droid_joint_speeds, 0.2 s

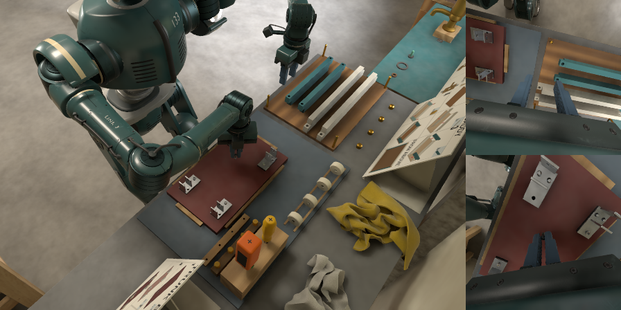R joints 82 6 -99 101 -100 82 -39, 344 52 74, 0 0 -100, 70 71 0, 8. L joints 98 82 -93 131 95 -93 50, 324 314 195, 0 -2 -100, -1 100 -2, 40. Torso joints 400. Base. Camera 754 -457 963, -37 45 -81, 75 66 2

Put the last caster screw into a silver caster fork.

[-0.12, -0.58, 0.03, 0.02, -0.10, 0.16, 1.64, 1.00, 0.00, 0.00, 0.00, 0.00, 0.00, 0.00, 0.00, 0.64, 0.000, 0.000, 0.000, 0.00]
